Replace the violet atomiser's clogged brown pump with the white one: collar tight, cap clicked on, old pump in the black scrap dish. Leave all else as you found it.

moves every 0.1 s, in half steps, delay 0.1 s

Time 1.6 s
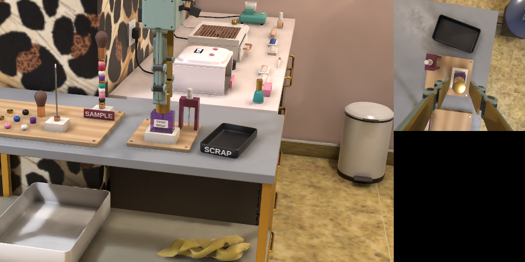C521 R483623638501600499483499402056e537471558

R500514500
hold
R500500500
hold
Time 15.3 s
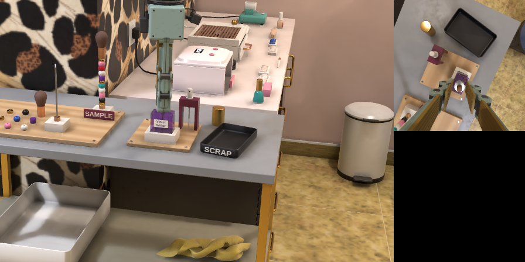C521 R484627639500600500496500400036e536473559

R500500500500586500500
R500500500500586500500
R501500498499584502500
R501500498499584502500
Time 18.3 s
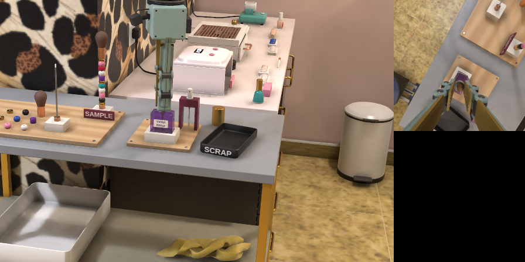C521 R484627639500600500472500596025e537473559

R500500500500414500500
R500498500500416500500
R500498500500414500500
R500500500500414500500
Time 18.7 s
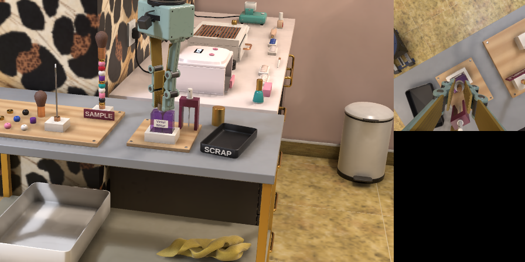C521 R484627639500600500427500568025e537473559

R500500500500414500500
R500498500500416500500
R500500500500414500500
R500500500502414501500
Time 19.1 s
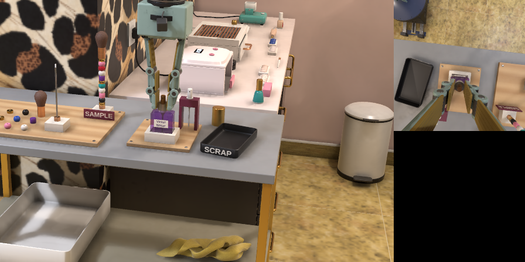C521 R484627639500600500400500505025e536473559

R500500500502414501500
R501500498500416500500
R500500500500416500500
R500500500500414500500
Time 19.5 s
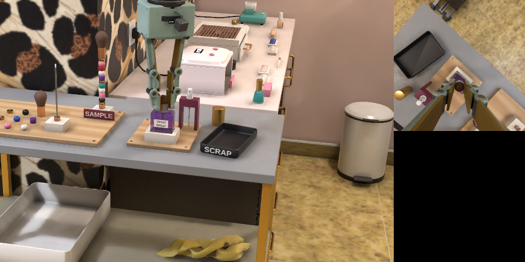C521 R484627639500600500416500446025e537472559

R500500500500414500500
R500500500500414500500
R500500500500414500500
R500500500500414500500
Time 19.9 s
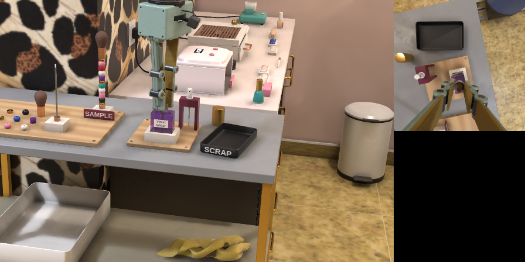C521 R484627639500600500456500410025e537473559

R500500500500414500500
R500500500500414500500
R500500500500414500500
R500500500500416500500
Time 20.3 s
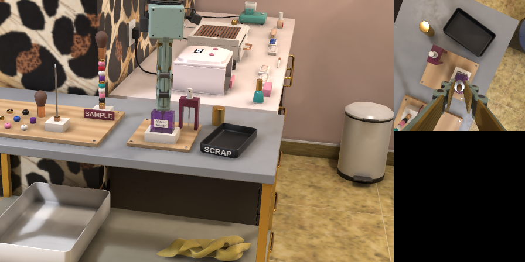C521 R484627639500600500524500403025e536473559

R500500500500414500500
R500500500502414501500
R500500500500414500500
R500500500500416500500
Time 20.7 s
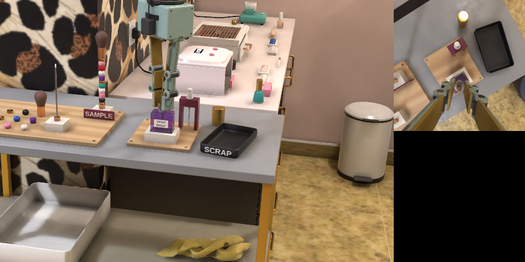C521 R484627639500600500576500435025e536473559

R500500500500414500500
R500500500502414501500
R500500500500414500500
R500500500500414500500
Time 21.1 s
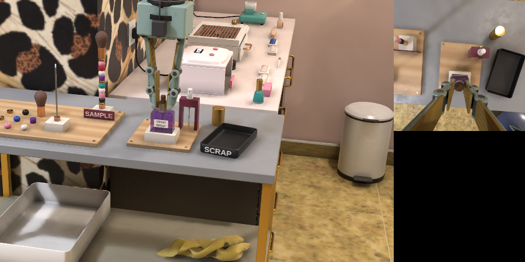C521 R484627639500600500599500484025e537472559

R500500500500416500511
R500500500500442500500
hold
hold
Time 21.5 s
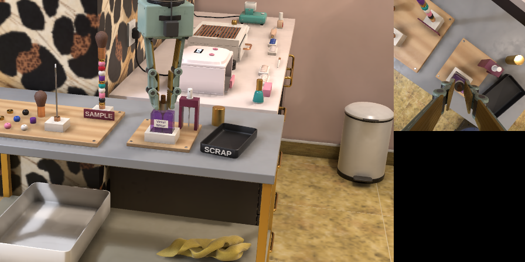C521 R484627639500600500594500533036e536473559

hold
hold
R500500500500534500500
R500500500500568500500
R500500500500586500500
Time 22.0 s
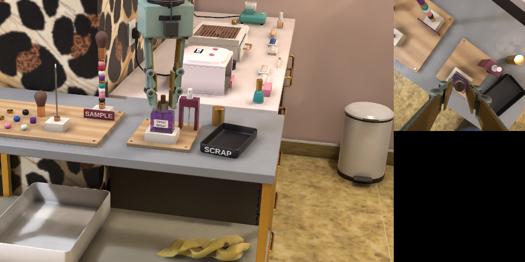C521 R484627639500600500597500525036e536473559

R500500500500588500500
R500500500500586500500
R500500500500586500500
R500500500500586500500
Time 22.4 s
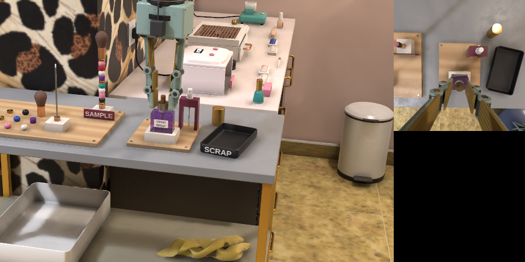C521 R484627639500600500593500463036e536473559

R500500500500586500500
R500500500500584500500
R500500500500584500500
R500500500500586500500
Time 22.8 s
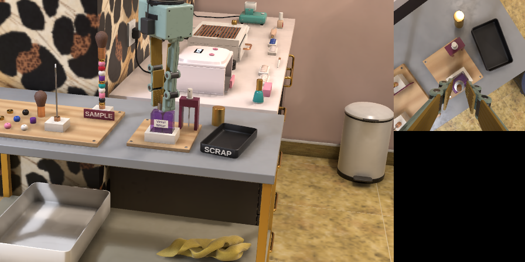C521 R484627639500600500554500416036e537473559

R500500500500586500500
R500500500500586500500
R500500500500586500500
R500500500500584500500
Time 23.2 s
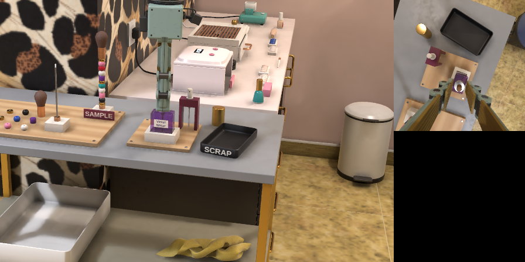C521 R484627639500600500488500401036e537472559

R500500500500584500500
R500500500500586500500
R500500500500586500500
R500500500500586500500
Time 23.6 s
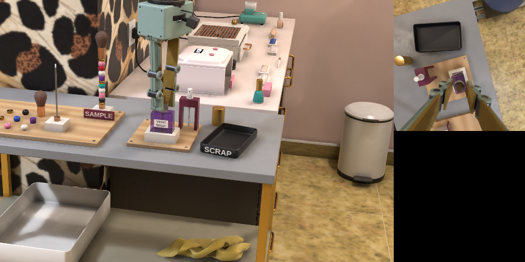C521 R484627639500600500438500421036e537472559

R500500500500586500500
R500500500500586500500
R500500500500584500500
R500500500500584500500
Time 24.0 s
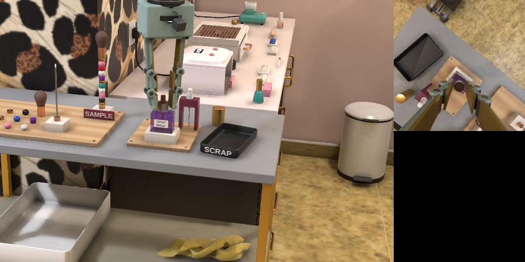C521 R484627639500600500404500472036e536472559

R500500500500586500500
R500500500500586500500
R500500500500586500500
R500500500500584500500
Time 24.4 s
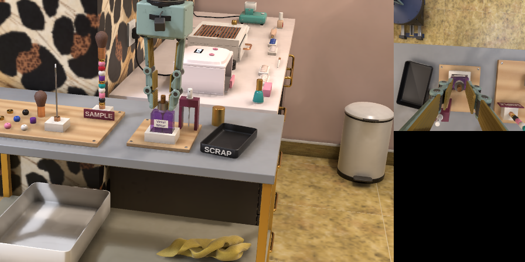C521 R484627639500600500409500540036e536473559

R500500500499584502500
R500500500499586502500
R500498500500586500500
R500500500500584500500
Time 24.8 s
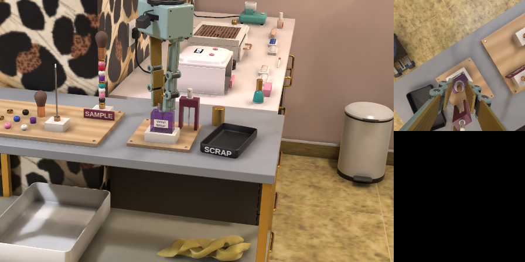C521 R484627639500600500449500586036e537473559

R500500500500558500500
R502500501500524500500
hold
R500500500500498500464
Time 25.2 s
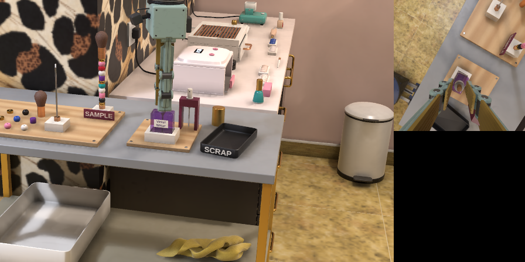C521 R484627639500600500481500598036e537472559

hold
hold
hold
hold
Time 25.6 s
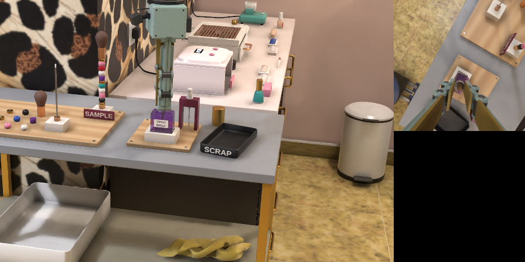C521 R484627639500600500480500598025e537473559

hold
R500500500500466500500
R500500500500432500500
R500500500500414500500
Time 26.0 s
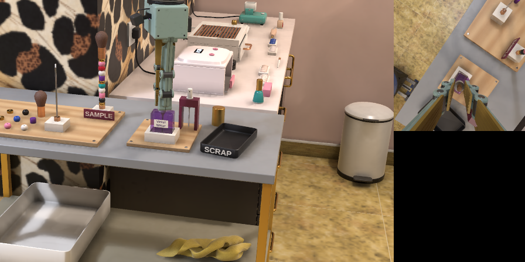C521 R484627639500600500458500591025e537472559

R500500500500414500500
R500500500500414500500
R500500500500414500500
R500500500500414500500
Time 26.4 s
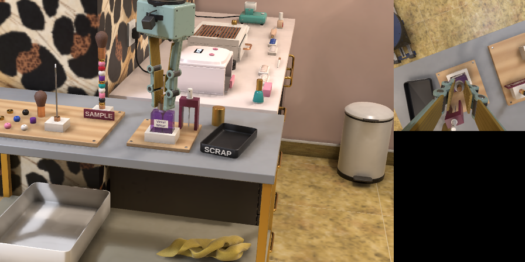C521 R484627639500600500417500556025e537472559

R500500500500414500500
R500500500500414500500
R500500500500416500500
R500500500500416500500
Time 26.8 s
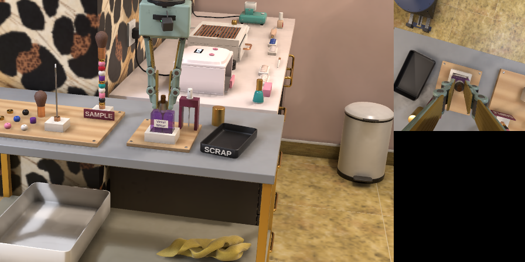C521 R484627639500600500401500489025e537473559

R500500500500414500500
R500500500500414500500
R500500500500414500500
R500500500500414500500
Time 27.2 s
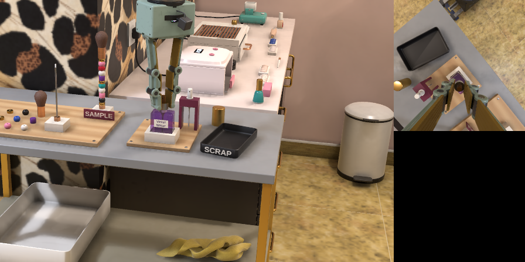C521 R484627639500600500420500439025e537473559

R500500500502414501500
R500500500502414501500
R500500500500416500500
R500500500500414500500
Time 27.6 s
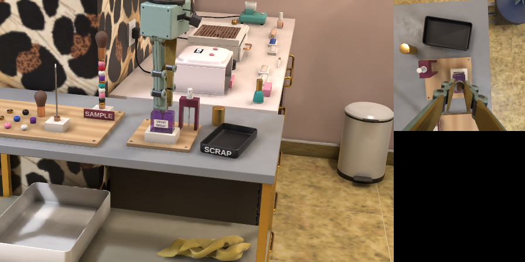C521 R484627639500600500478500402025e537472559

R500500500500414500500
R500500500500414500500
R500500500500416500500
R500500500500414500500
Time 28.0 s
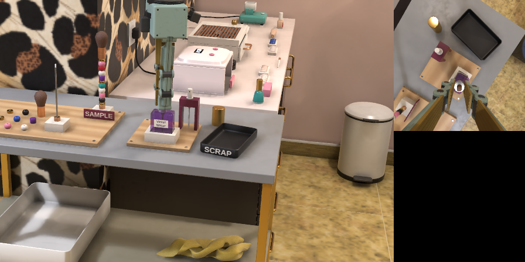C521 R484627639500600500539500408025e537473559

R500500500502414501500
R500500500500414500500
R500500500500414500500
R500500500500414500500
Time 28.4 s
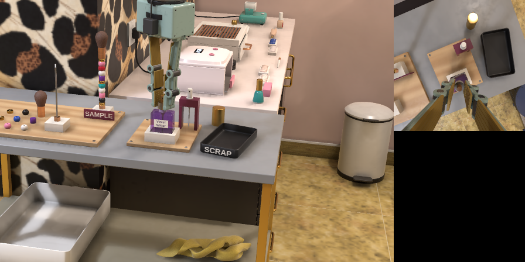C521 R484627639500600500581500441025e537472559

R500500500502416501500
R500500500500414500500
R500500500500414500500
R500500500500416500511
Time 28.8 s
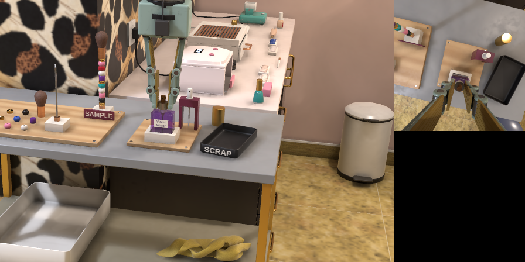C521 R484626639500600500600500507025e537472559

R500500500500442500500
hold
hold
hold
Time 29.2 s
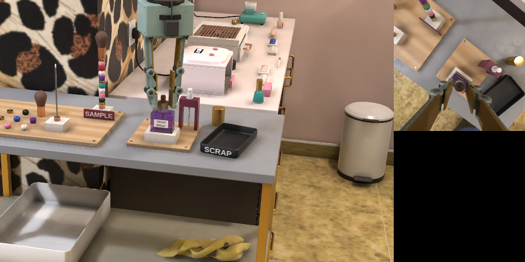C521 R484626639500600500595500533036e536472559

hold
R500500500500534500500
R500500500500568500500
R500500500500584500500
R500500500500584500500
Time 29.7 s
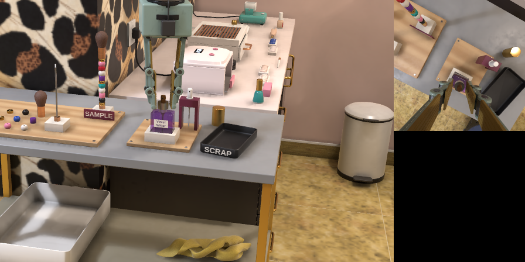C521 R484627639500600500600500510036e537473559

R500500500500584500500
R500500500500584500500
R500500500500584500500
R500500500500584500500
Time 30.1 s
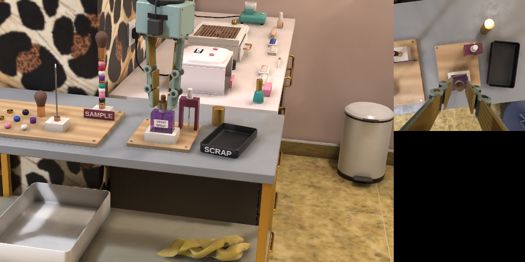C521 R484627639500600500583500445036e537472559

R500500500500584500500
R500500500500584500500
R500500500500584500500
R500500500500584500500
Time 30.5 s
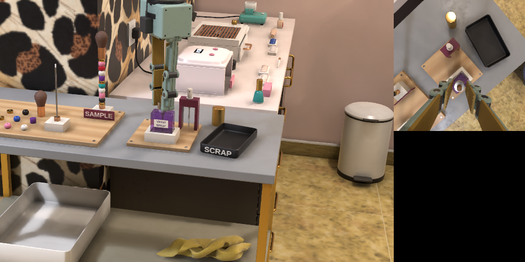C521 R484627639500600500536500407036e537472559

R500500500500584500500
R500500500500584500500
R500500500500584500500
R500500500500584500500
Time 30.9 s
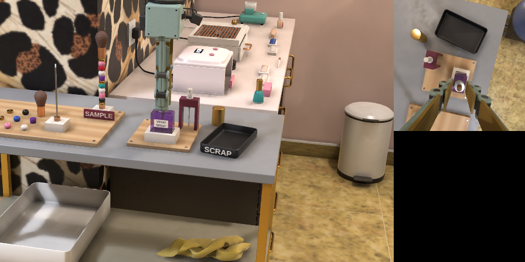C521 R484627639500600500484500401036e537472559

R500500500500584500500
R500500500500584500500
R500500500500584500500
R500500500500584500500
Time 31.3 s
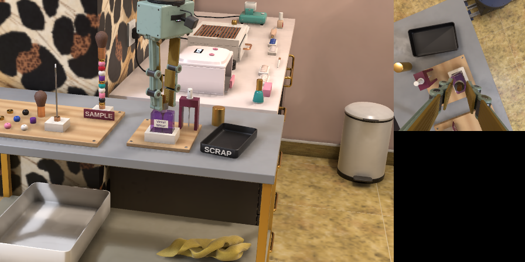C521 R484627639500600500425500434036e537472559

R500500500500582500500
R500500500500584500500
R500500500500584500500
R500500500500584500500
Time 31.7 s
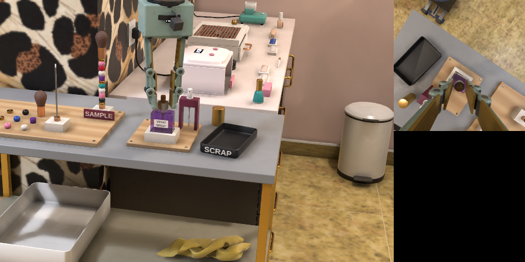C521 R484627639500600500402500481036e537472559

R500500500500582500500
R500500500499584502500
R500500500499584502500
R500500500500584500500
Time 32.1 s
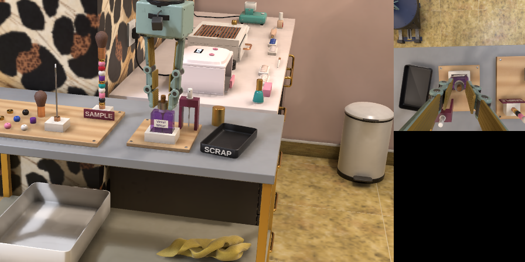C521 R484627639500600500412500548036e537472559

R500500500500584500500
R501500498500584500500
R501500498500584500500
R500500500500584500500
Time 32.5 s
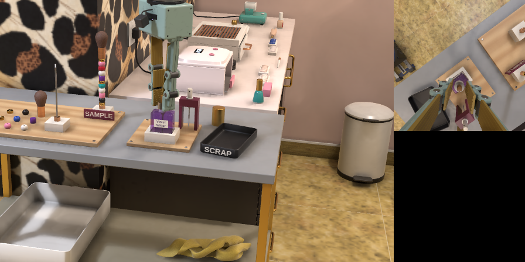C521 R484626639500600500455500589036e537472559

R499500502500584500500
R500500500500584500500
R500500500500584500500
R500500500500584500500
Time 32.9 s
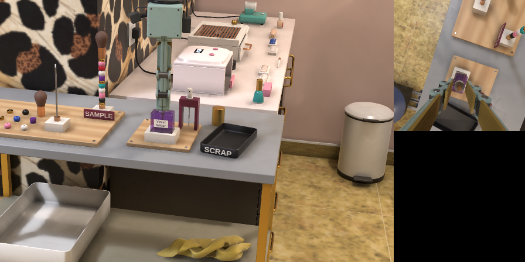C521 R484626639500600500507500600036e537472559

R500500500500584500500
R500500500500572500500
R500500500500542500500
hold
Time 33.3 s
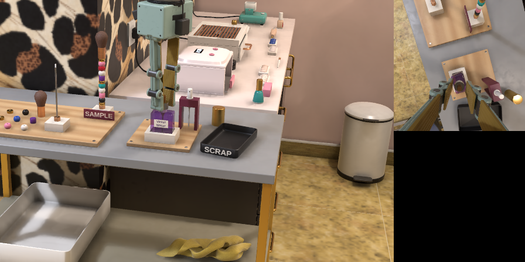C521 R484627639500600500564500577036e536472559

hold
R500500500500500500464
hold
hold
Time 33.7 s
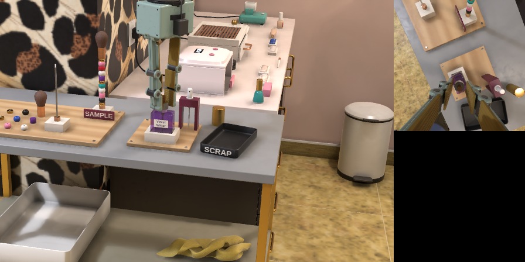C521 R484626639500600500566500575036e536472559

hold
hold
hold
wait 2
R500500500500466500500
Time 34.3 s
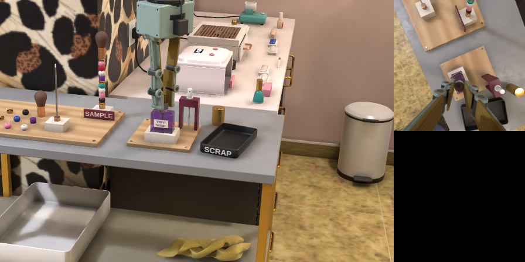C521 R484626639500600500566500575025e536472559

R500500500500430500500
R500500500500414500500
R500500500500414500500
R500500500500416500500
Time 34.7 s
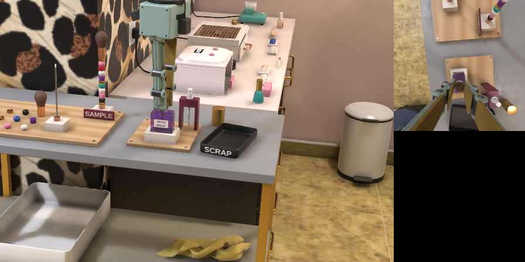C521 R484626639500600500525500597025e537472559

R500500500500414500500
R500500500500414500500
R500500500500416500500
R500500500500416500500
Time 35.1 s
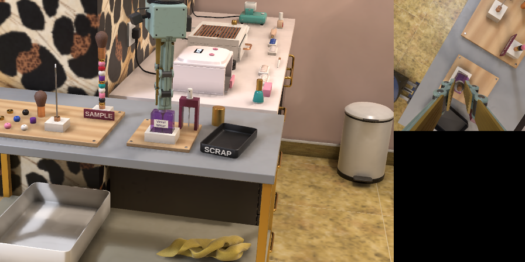C521 R484626639500600500464500593025e537472559

R500500500500414500500
R500500500500414500500
R500500500500414500500
R500500500500414500500
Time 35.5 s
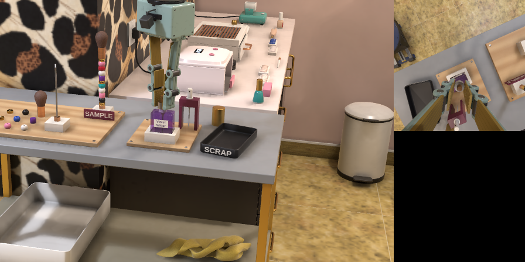C521 R484626639500600500416500555025e537472559

R500500500500416500500
R500500500500416500500
R500500500500414500500
R500500500500414500500
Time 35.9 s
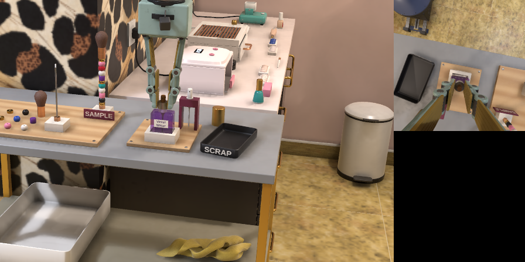C521 R484626639500600500400500497025e537472559

R500500500500414500500
R500500500500414500500
R500500500500414500500
R500500500500416500500
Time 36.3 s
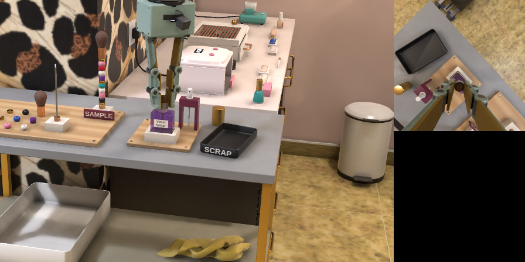C521 R484626639500600500421500439025e537472559

R500500500500416500500
R500500500500414500500
R500500500500414500500
R500500500500414500500
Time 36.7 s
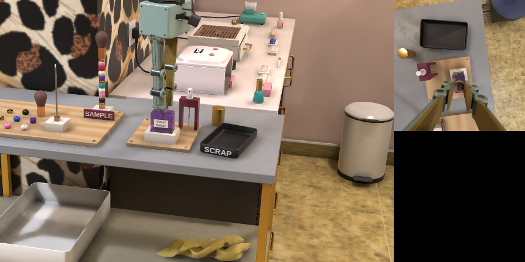C521 R484626639500600500464500407025e537472559

R500500500500414500500
R500500500500416500500
R500500500502416501500
R500500500502414501500
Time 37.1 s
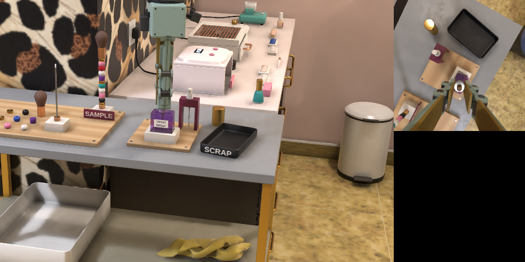C521 R484626639500600500532500405025e537472559

R500500500500414500500
R500500500500414500500
R500500500500416500500
R500500500502416501500
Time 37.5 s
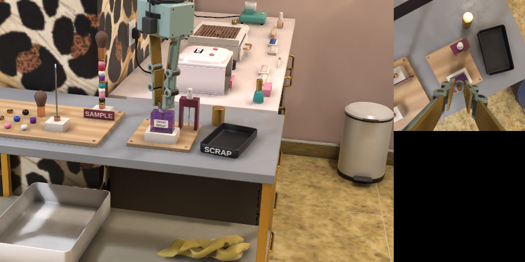C521 R484626639500600500576500435025e537472559

R500500500500414500500
R500500500500418500500
R500496500500446500500
R500488500
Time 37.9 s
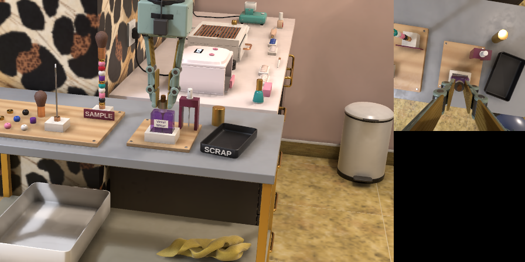C521 R484626639500600500600500491025e537472559

R500480500
R500476500500500500500
R500484500
R500492500
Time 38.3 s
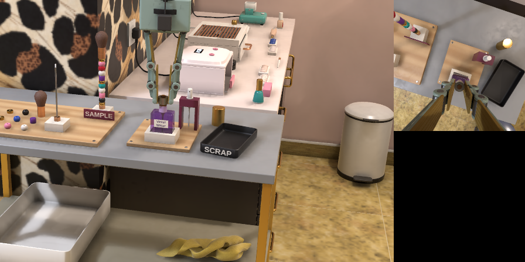C521 R484623639500600500600500500025e537470558

R500500500
hold
R500498500
R500486500500506500500
